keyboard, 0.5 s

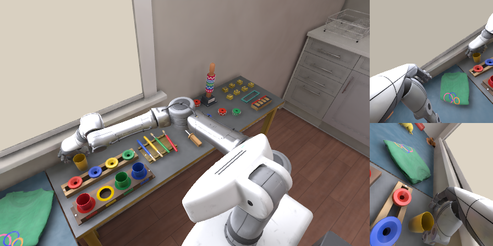R -441 807 616, -8 97 25, -95 0 -31, 58, tips 13 14 134, 25 88 135, 7 88 136, -11 43 71. L -515 557 227, 0 100 0, 71 0 -70, 104, tips 9 10 133, 25 -112 135, 7 -113 135, -11 -113 131. Base. Camera 895, 2 69 73, 100 -3 0

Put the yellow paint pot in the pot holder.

R> a2 f22 w5 x17 thumb 1 7 0 index 0 -10 0 middle 0 -9 0
